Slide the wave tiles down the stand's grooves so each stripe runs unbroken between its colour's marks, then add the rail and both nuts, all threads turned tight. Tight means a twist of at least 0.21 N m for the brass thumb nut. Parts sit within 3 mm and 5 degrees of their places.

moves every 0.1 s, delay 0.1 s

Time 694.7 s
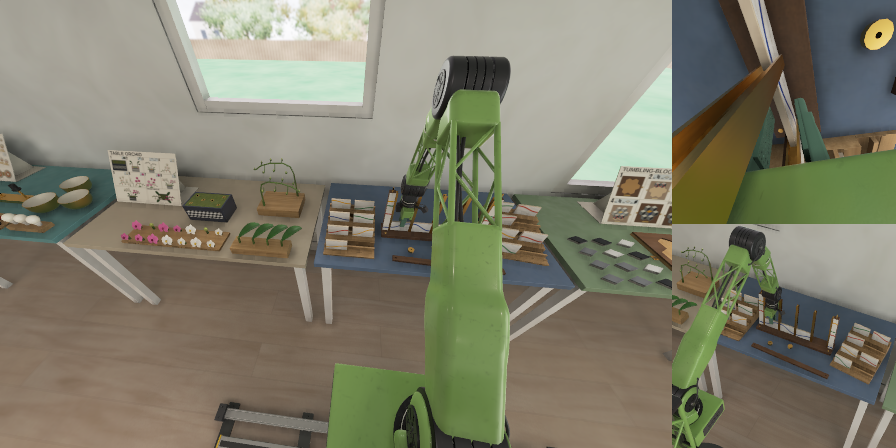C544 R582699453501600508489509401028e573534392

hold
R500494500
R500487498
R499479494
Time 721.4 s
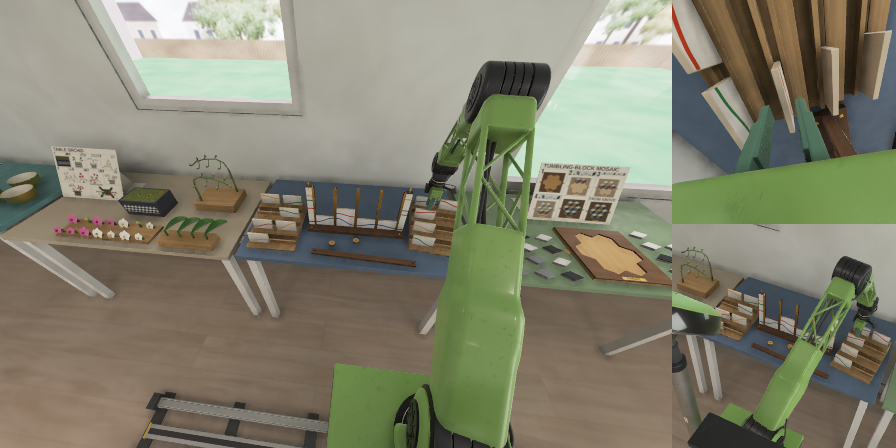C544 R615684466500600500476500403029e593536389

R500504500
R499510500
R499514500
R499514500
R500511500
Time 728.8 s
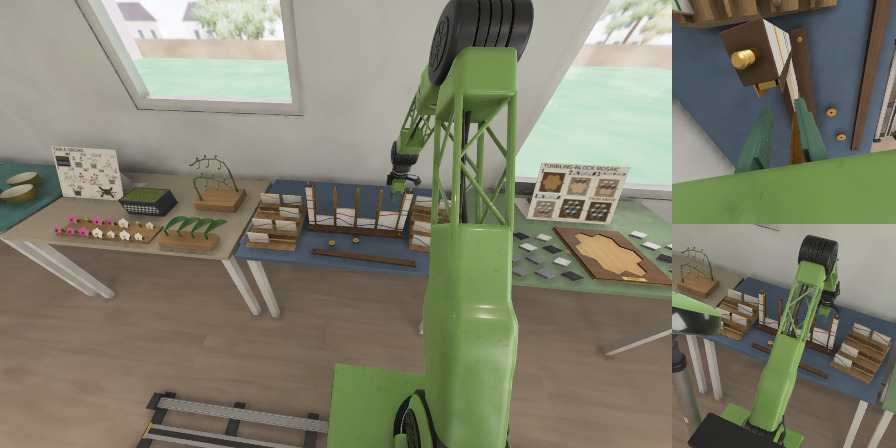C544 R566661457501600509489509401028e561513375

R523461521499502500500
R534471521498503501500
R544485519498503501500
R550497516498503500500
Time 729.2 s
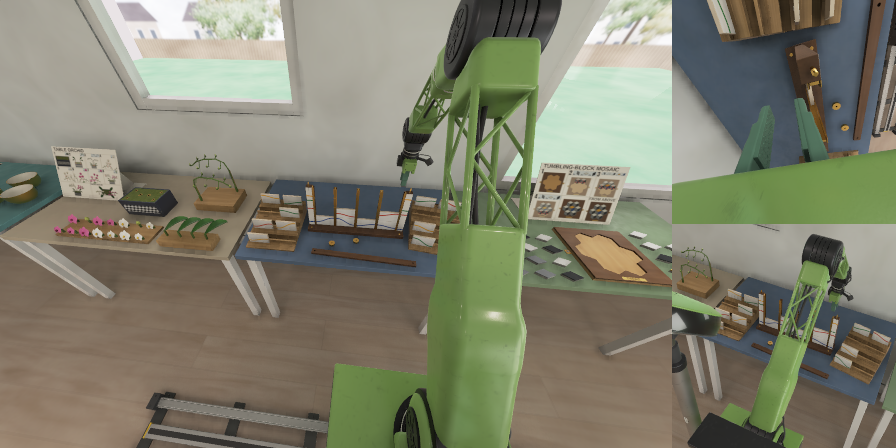C544 R578645465501600507486507401028e565509371

R552504513498503500500
R552508511498503500500
R552513509498503500500
R552515508499503500500
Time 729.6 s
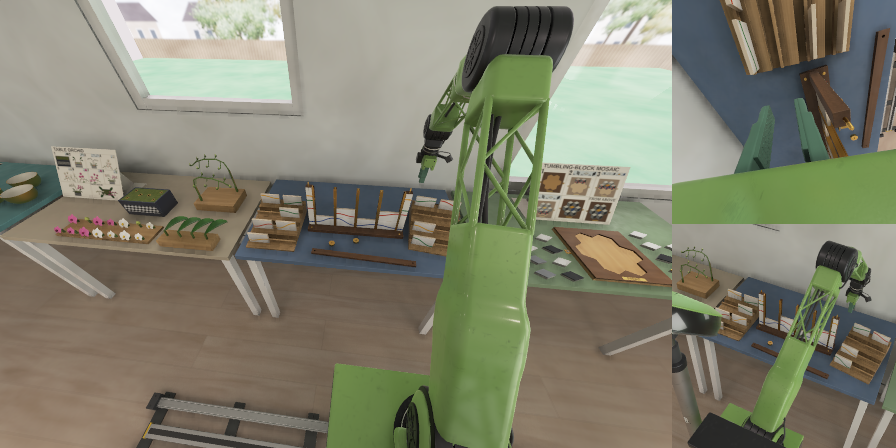C544 R600647471501600504482504402028e578516375

R551517507499503500500
R550518506499503500500
R549522506498503500500
R549524505
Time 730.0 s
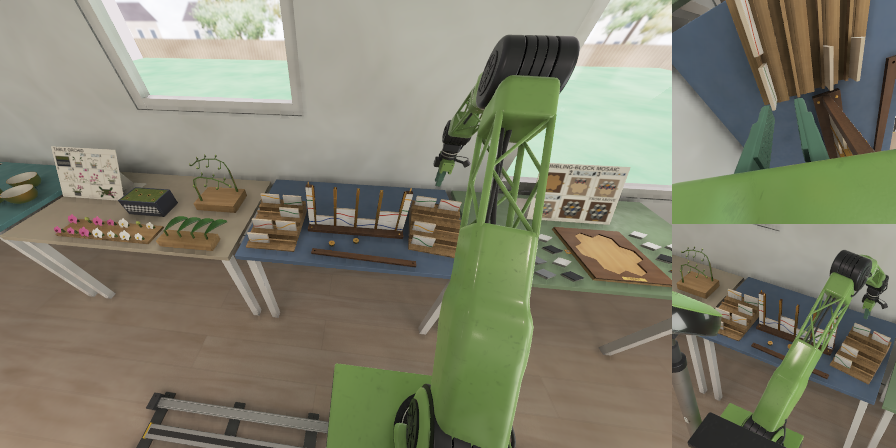C544 R622655474500600501477501403028e592525381

R547526505499501500500
R544529505500501500500
R538534505
R530535503
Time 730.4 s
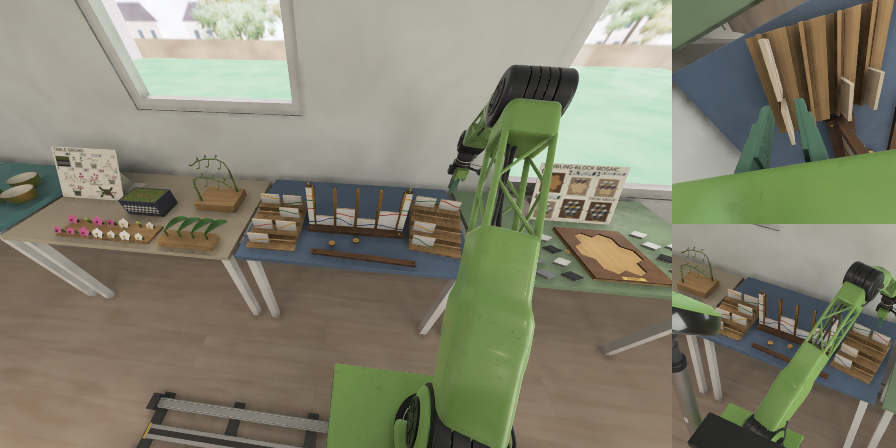C544 R642667476500600500476500403028e605538386

R518528501
R507519501
R501509501
R500504500
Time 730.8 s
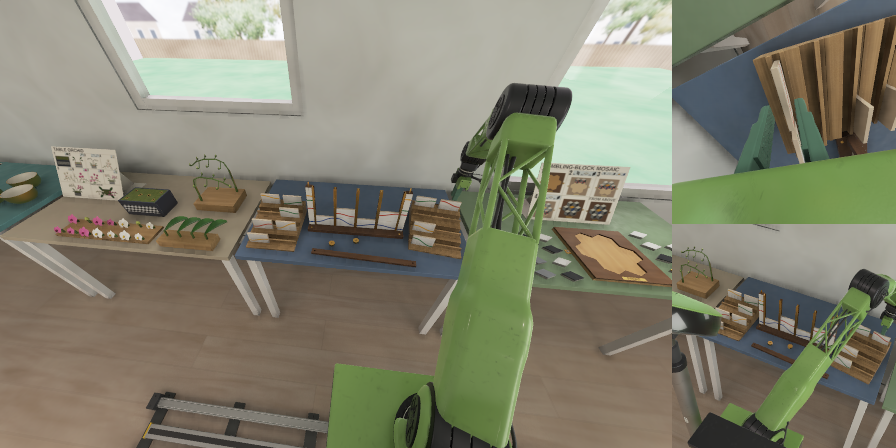C544 R649678477500600500476500403028e612547390

hold
hold
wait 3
R500504500
R500509500
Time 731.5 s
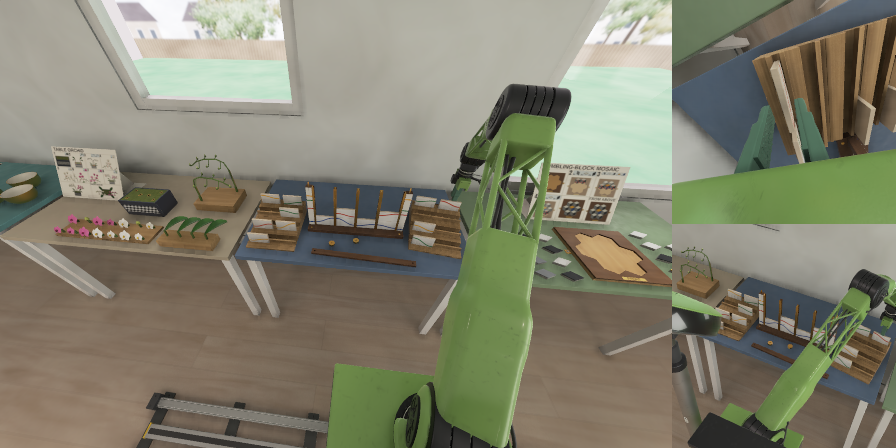C544 R649678477500600500476500403028e612547390

R500514500
R500514500
R500510500
R500506500
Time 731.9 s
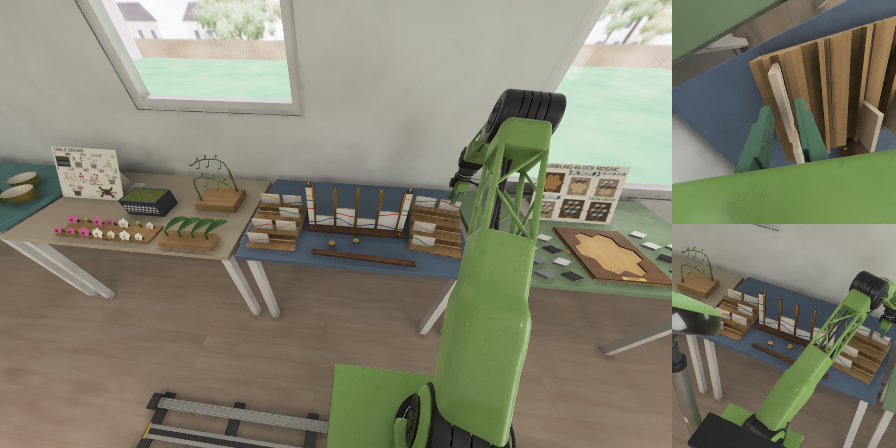C544 R649684477500600500476500403028e612550392

R500503500
hold
R500500500500500500479
hold
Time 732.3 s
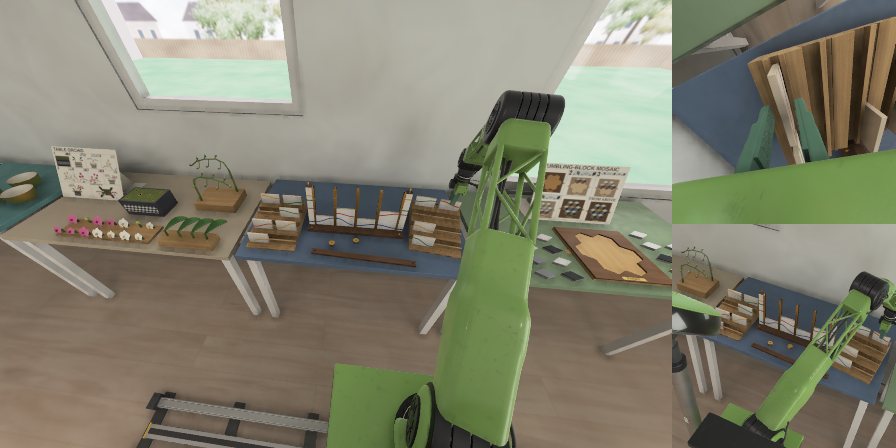C544 R649685477500600500476500403027e612551392

hold
hold
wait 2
R500494500
R500487500
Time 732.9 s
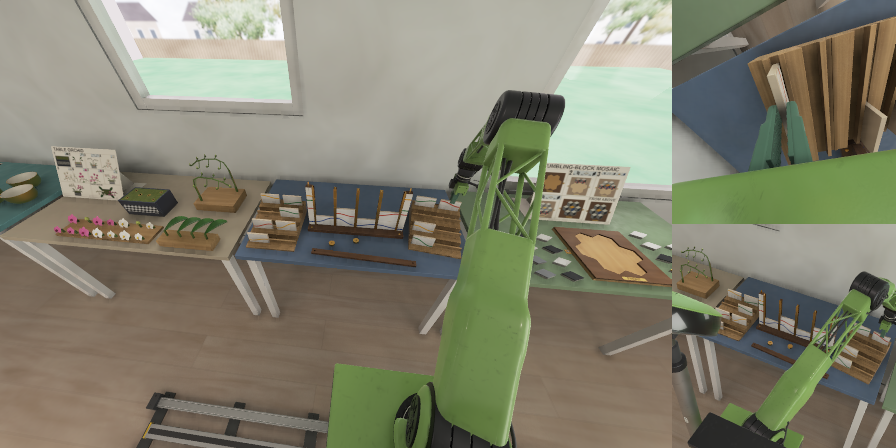C544 R649685477500600500476500403010e612551392

R500477500
R500470499
R497461494500499500500
R493455490500498500500
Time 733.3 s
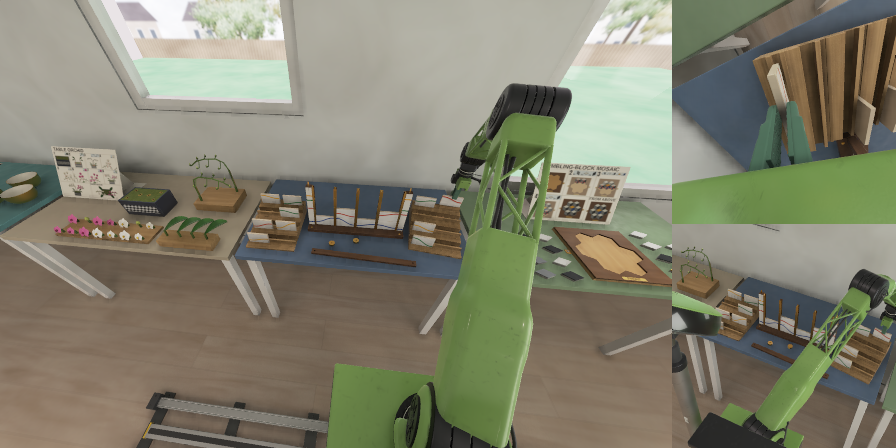C544 R649676476500600500476500403010e611546389

R484453488500496500500
R475457486499495500500
R468461485499494500500
R465463485500494500500
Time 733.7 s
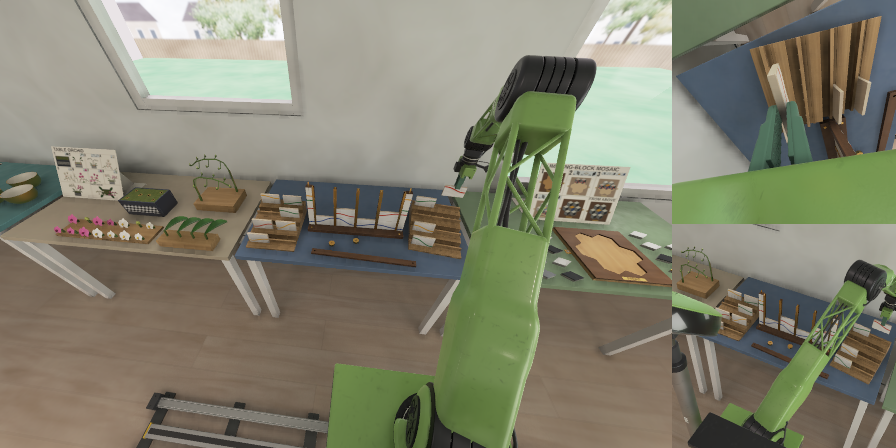C544 R642657471500600500481500402010e605531381

R465465484500495500500
R464467484500496501500
R465469485
R468471486
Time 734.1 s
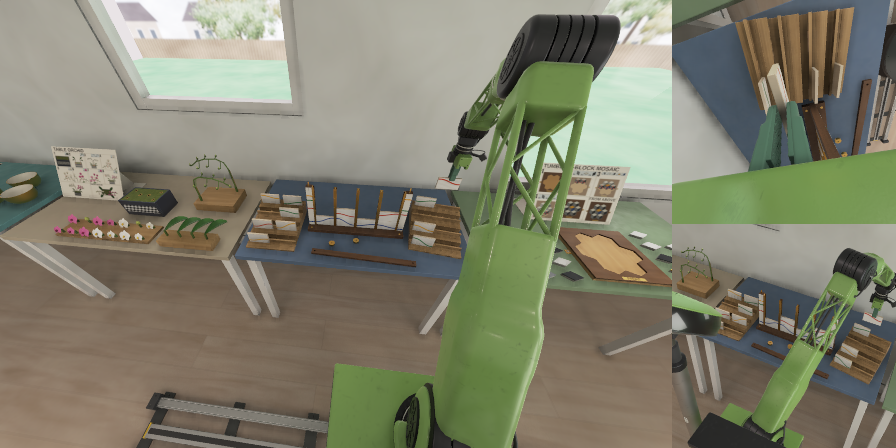C544 R627642464500600501489501401010e594517372

R476479490499500500500
R486487494
R494495497
hold
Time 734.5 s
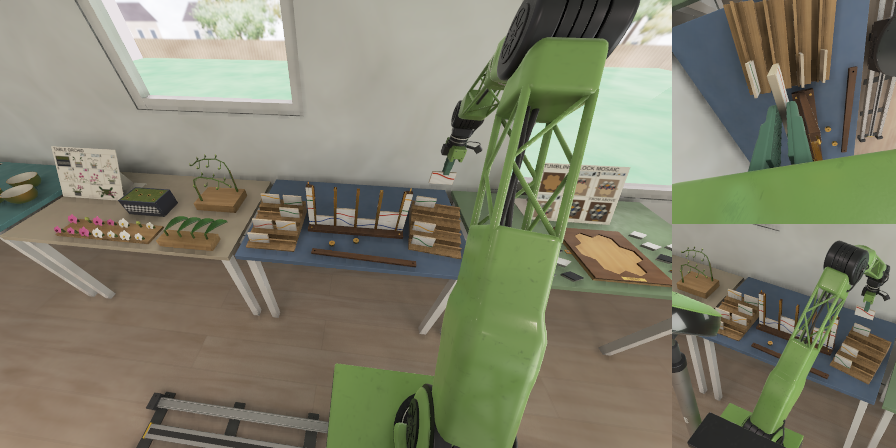C544 R617632460500600500489500401010e587509365

hold
R500500501
hold
hold
hold
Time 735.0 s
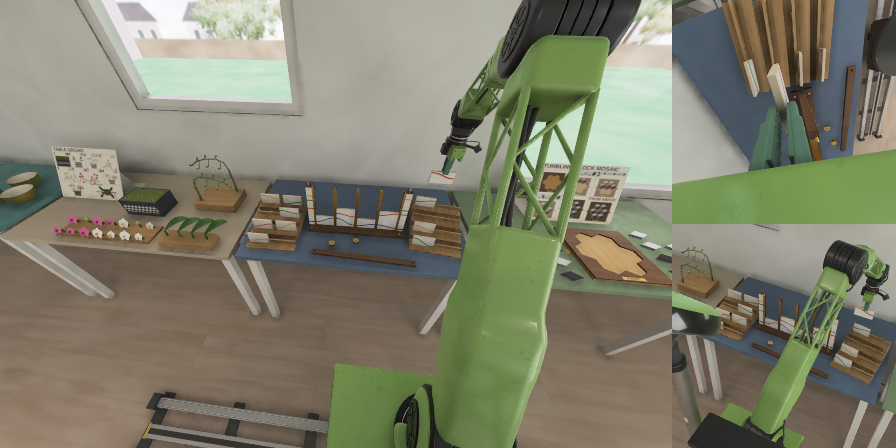C544 R616632460500600500489500401010e587509365

R499500500
hold
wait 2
B500501500
B500505500
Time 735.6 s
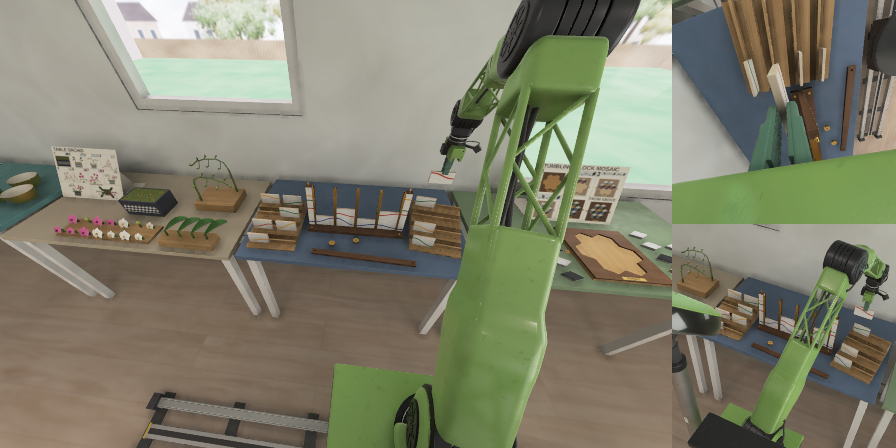C544 R616632460500600500489500401010e587509365

B500513500
B500523500
B500532500
B500541500
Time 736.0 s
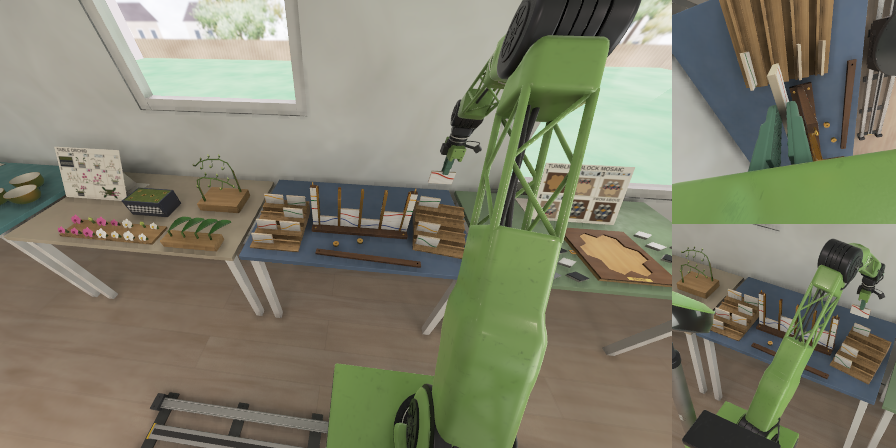C544 R616632460500600500489500401010e589509365

B500548500
B500554500
B500558500
B500562500
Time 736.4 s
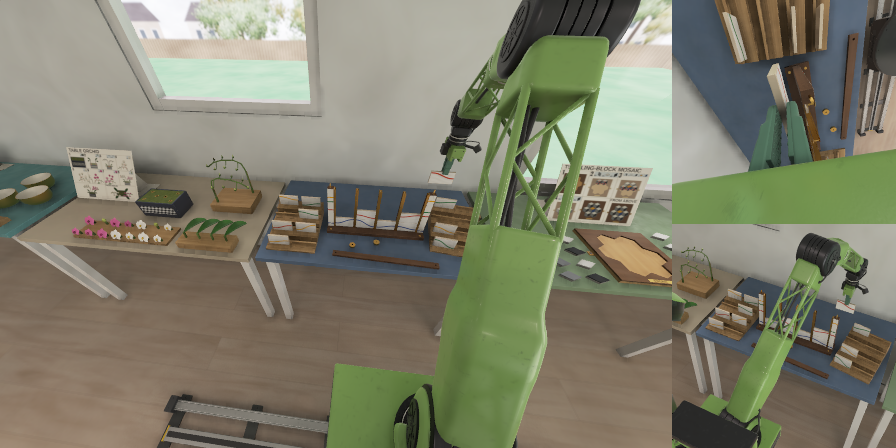C544 R616632460500600500489500401010e590509365

B500564501
B500565501
B500564500
B500562500
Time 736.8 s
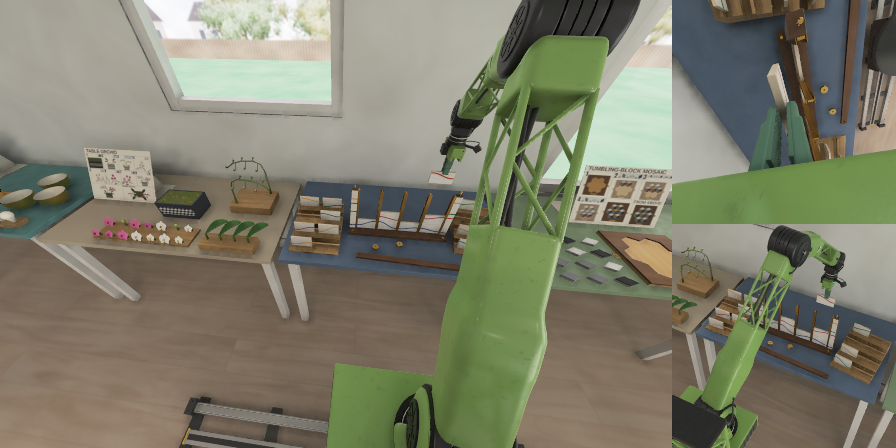C544 R616632460500600500489500401010e590509365

B500559500
B500554500
B500548500
B500541500
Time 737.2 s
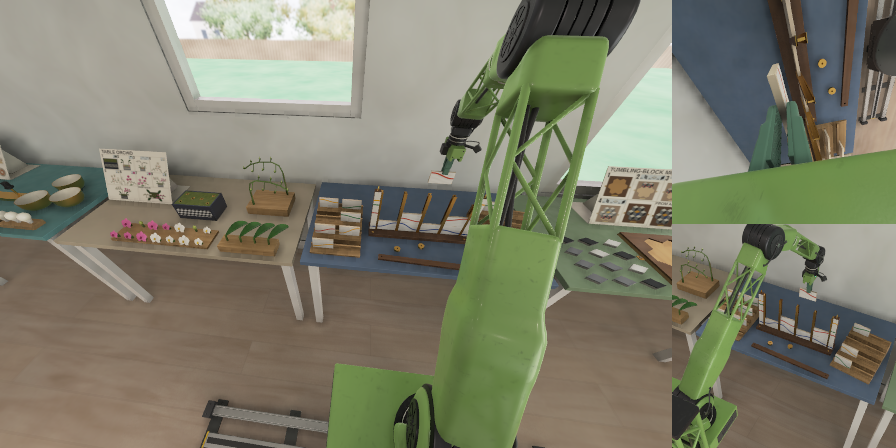C544 R616632460500600500489500401010e590509365

B500533500
B500525500
B500515500
B500506500
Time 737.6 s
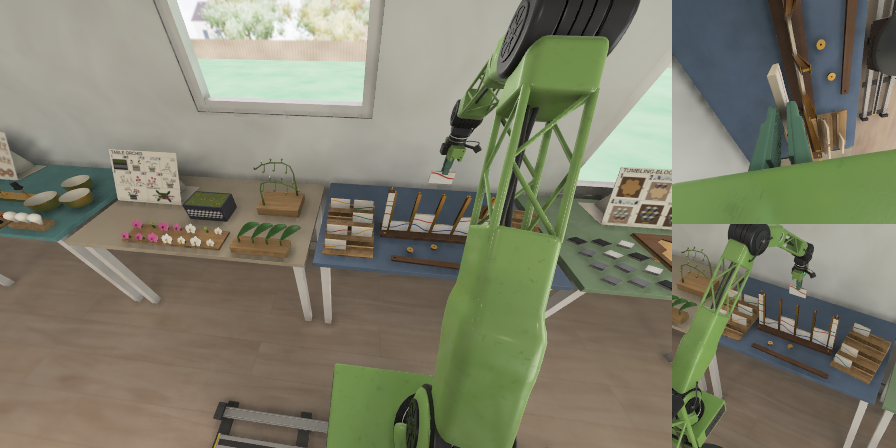C544 R616632460500600500489500401010e588509365

hold
hold
hold
hold
R493498499
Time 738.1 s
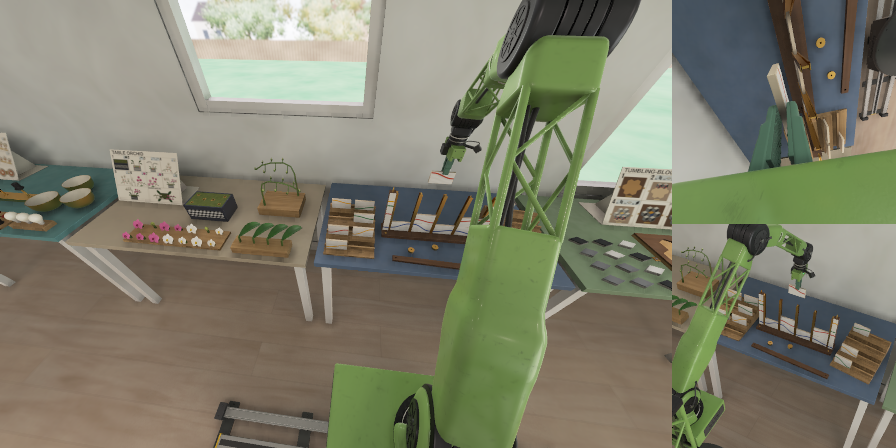C544 R616632460500600500489500401010e587509365

R485495497
R471491494
R460490492
R451492490
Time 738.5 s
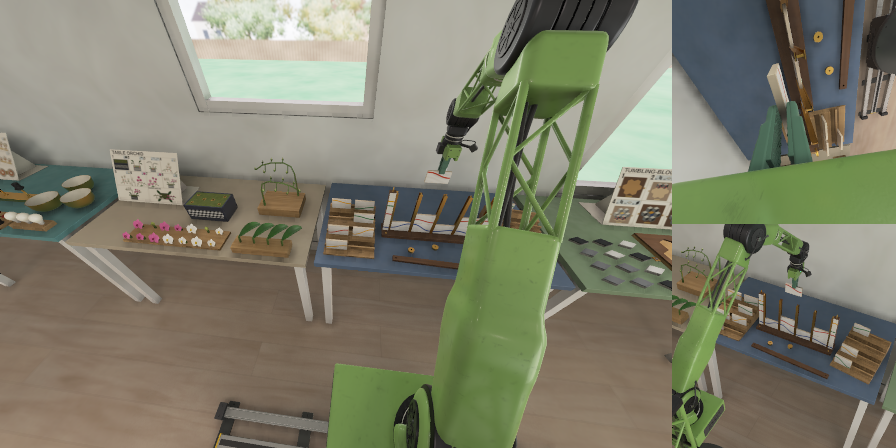C544 R609630458500600500489500401010e583506363

R449498490
R454509491
R463520493
R478521496
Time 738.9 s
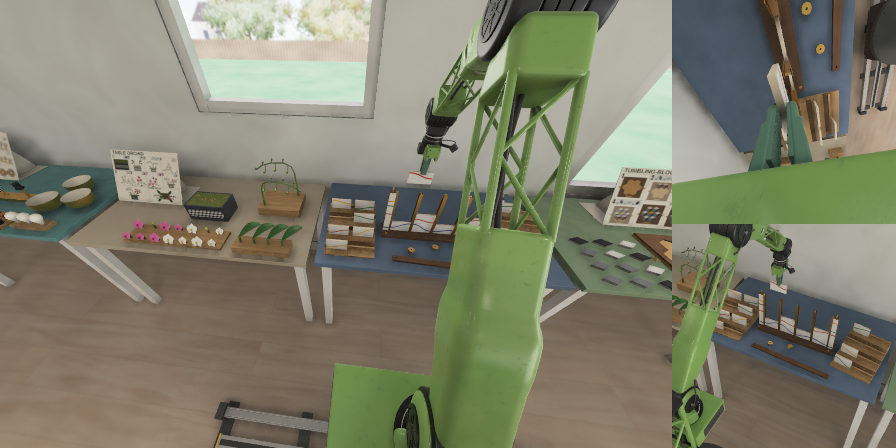C544 R589630454500600500489500401010e572501360

R491516498
R498509499
hold
hold
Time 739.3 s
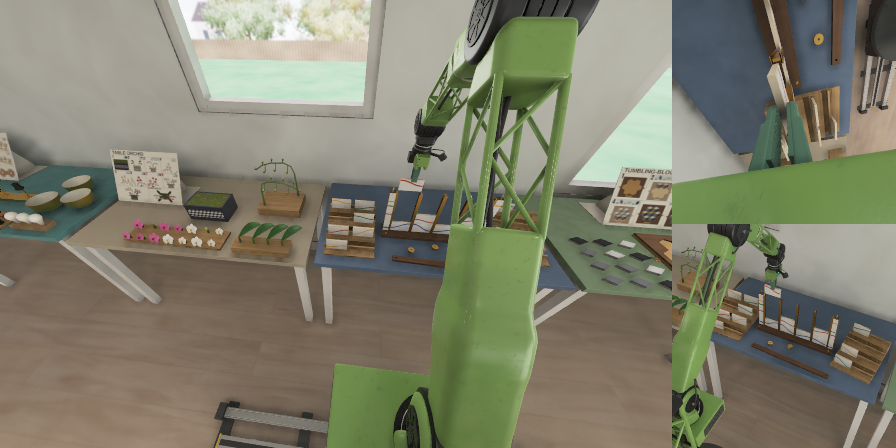C544 R582637453500600500489500401010e569503362

hold
R500500501
hold
R500500500
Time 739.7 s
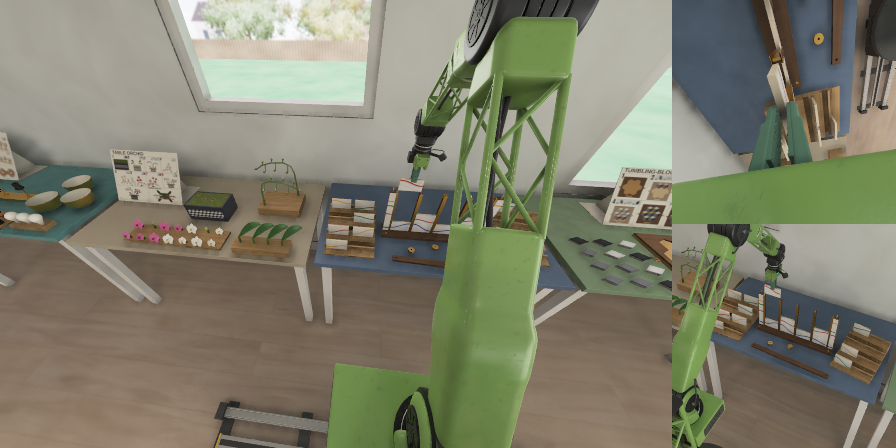C544 R582637453500600500489500401010e569503363

hold
R501500499
hold
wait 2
R501502499501500501500
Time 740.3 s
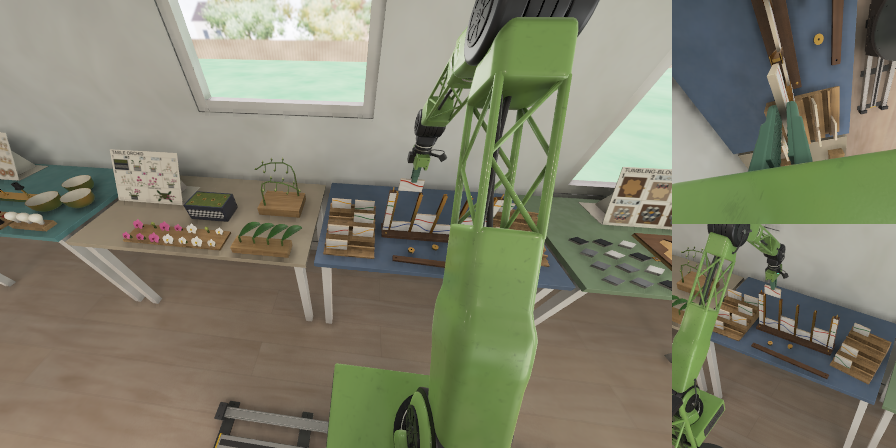C544 R583637453500600500489500401010e569503363

R501505499503500501500
R501508499
R500510499
R500515500
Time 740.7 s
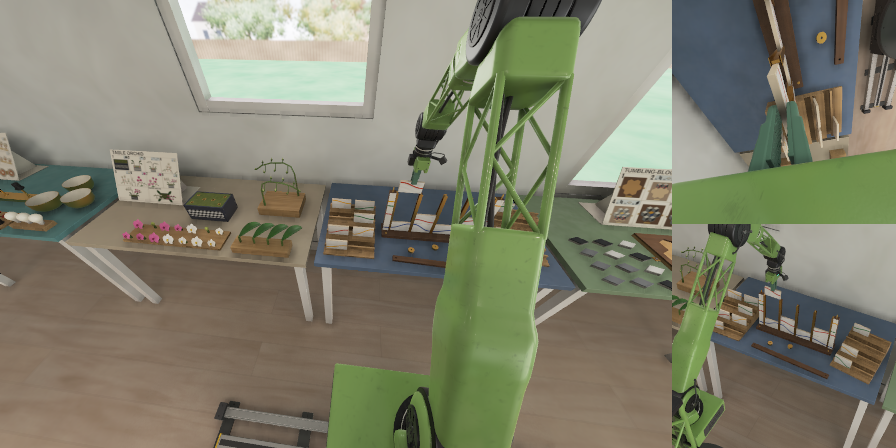C544 R583640452499600503489503401010e570503362

R500521500
R500532501
R501543501501500500500
R501549500503500499500
